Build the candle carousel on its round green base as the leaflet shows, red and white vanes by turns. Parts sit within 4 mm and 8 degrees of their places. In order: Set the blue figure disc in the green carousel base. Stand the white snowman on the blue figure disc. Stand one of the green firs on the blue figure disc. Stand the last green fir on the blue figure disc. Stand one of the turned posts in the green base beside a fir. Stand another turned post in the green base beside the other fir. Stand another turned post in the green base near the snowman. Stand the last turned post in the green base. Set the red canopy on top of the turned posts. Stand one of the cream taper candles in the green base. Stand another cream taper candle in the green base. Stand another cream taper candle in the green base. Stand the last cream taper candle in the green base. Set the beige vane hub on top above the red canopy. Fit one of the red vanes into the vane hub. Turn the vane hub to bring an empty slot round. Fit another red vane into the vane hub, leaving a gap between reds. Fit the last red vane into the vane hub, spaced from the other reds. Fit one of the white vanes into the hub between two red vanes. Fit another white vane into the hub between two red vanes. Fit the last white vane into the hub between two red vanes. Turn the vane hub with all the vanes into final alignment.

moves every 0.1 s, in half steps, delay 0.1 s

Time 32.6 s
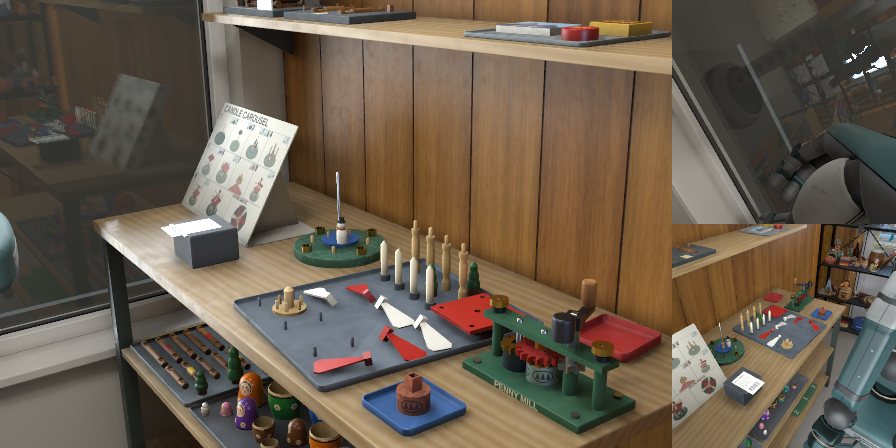C518 R312624688525594524442495581023t515528624i524566626m506566625e330501606

B500500415
B500500413
B500500412
B500500411
B500500411
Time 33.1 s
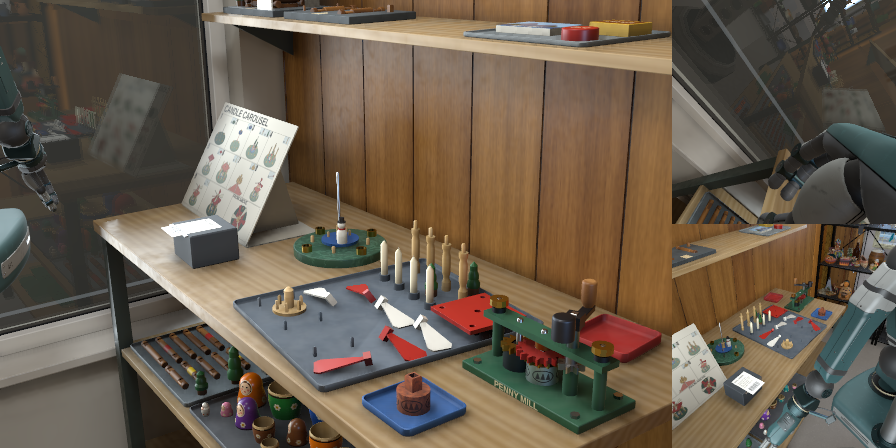C518 R347624685531594515470495595023t515528624i524566626m506566625e338501602

B500500411
B500500412
B500500413
B500500416
B500500417
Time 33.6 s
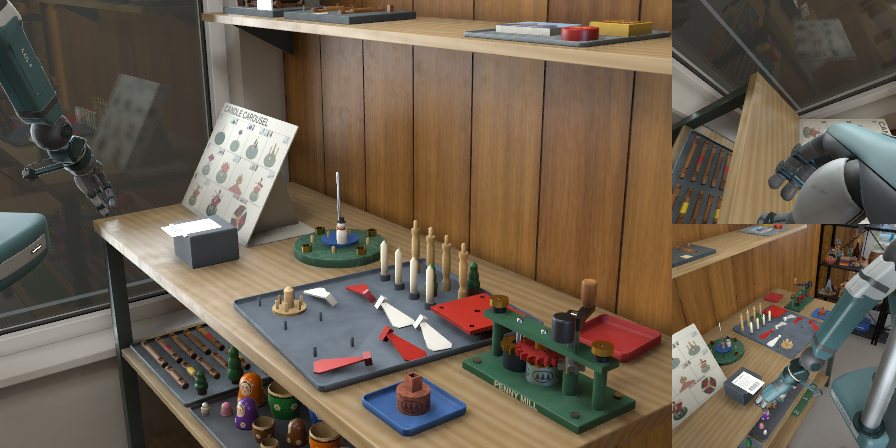C518 R379624671534594504501495600023t515528624i524566626m506566625e345501595

B500500420
R500500500 B500500423
B500500427
B500500432
B500500436
